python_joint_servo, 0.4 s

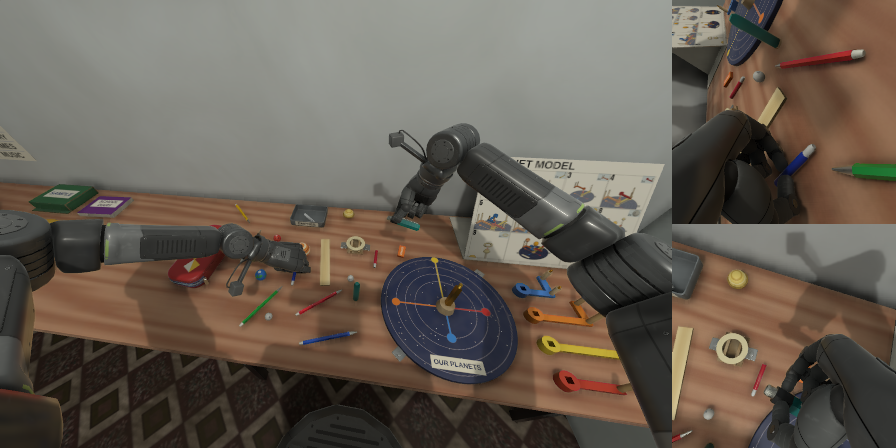R joints 87 25 -68 76 78 -89 66, 566 -66 153, -45 36 -82, 84 -13 -52, 4, tips 18 33 107, 18 59 109, 7 45 63, -10 43 56, -21 42 51. L joints 97 55 -121 102 107 -21 -63, 494 196 -11, 34 2 -94, -7 100 0, 0, tips 18 -35 107, 19 -55 108, 7 -43 74, -10 -40 66, -21 -39 60. Torso joints 216. Head 9 38. Camera 138 14 555, 70 12 -70, 15 -99 -2
right.servo_j([1.513, 0.428, -1.191, 1.322, 1.365, -1.562, 1.155])
right.gripper.move(0.004)
right.move_thumb(0.018, 0.033, 0.107)
right.move_index(0.018, 0.059, 0.109)
right.move_middle(0.007, 0.045, 0.063)
right.move_ring(-0.010, 0.043, 0.056)
right.move_little(-0.021, 0.042, 0.051)
left.servo_j([1.700, 0.958, -2.117, 1.787, 1.865, -0.358, -1.100])
left.gripper.move(0.000)
left.move_thumb(0.018, -0.035, 0.107)
left.move_index(0.019, -0.055, 0.108)
left.move_middle(0.007, -0.043, 0.074)
left.move_ring(-0.010, -0.040, 0.066)
left.move_little(-0.021, -0.039, 0.060)
torso.move(0.216)
head.move(0.150, 0.658)

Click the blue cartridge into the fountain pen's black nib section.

right.gripper.move(0.000)
right.move_thumb(0.019, 0.058, 0.089)
right.move_index(0.024, 0.036, 0.091)
left.servo_j([1.699, 0.958, -2.117, 1.786, 1.865, -0.358, -1.101])
left.move_thumb(0.019, -0.039, 0.104)
left.move_index(0.020, -0.051, 0.106)
left.move_middle(0.007, -0.043, 0.071)
left.move_ring(-0.010, -0.040, 0.063)
left.move_little(-0.020, -0.039, 0.057)
